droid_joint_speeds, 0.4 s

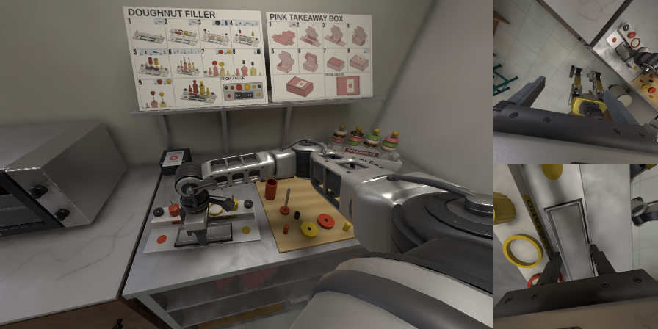R joints 67 36 -82 105 -110 89 8, 411 -123 32, 0 0 -100, -86 51 0, 54. L joints 160 39 -119 93 -38 107 -131, 330 200 468, 0 0 -100, 0 -100 0, 110. Torso joints 436. Base. Head -38 36. Camera 109 -53 485, 64 -49 -59, -61 -79 0

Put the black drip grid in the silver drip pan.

[0.02, 0.00, 0.01, 0.02, 0.02, 0.03, 0.01, 0.51, 0.00, 0.00, 0.00, 0.00, 0.00, 0.00, 0.00, 0.00, 0.000, 0.000, 0.000, 0.000, 0.00, 0.00]
